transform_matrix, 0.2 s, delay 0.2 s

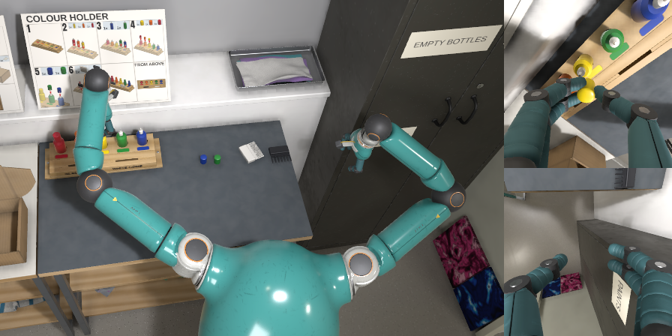R 451 -220 222, 25 6 -97, 94 22 26, 53, tips 0 -36 145, 12 34 147, -12 34 147. L 529 562 143, 1 10 -100, -55 -83 -8, 10, tips 0 15 144, 12 -10 145, -12 -15 146. Base. Camera -494 199 1526, 56 -8 -83, 3 -99 11
right matrix: -0.227 0.942 0.247 0.451 0.974 0.218 0.063 -0.220 0.006 0.255 -0.967 0.222; gripper: 0.053; thumb: 0.000 -0.036 0.145; index: 0.012 0.034 0.147; middle: -0.012 0.034 0.147
left matrix: 0.838 -0.546 0.005 0.529 -0.544 -0.834 0.096 0.562 -0.048 -0.084 -0.995 0.143; gripper: 0.010; thumb: 0.000 0.015 0.144; index: 0.012 -0.010 0.145; middle: -0.012 -0.015 0.146
base: 0.000 0.000 0.000

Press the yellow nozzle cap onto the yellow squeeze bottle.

right thumb: 0.000 -0.035 0.145
left matrix: 0.841 -0.541 0.008 0.534 -0.539 -0.836 0.103 0.575 -0.049 -0.091 -0.995 0.142; gripper: 0.000; thumb: 0.000 -0.012 0.129; index: 0.012 0.008 0.136; middle: -0.012 0.011 0.134
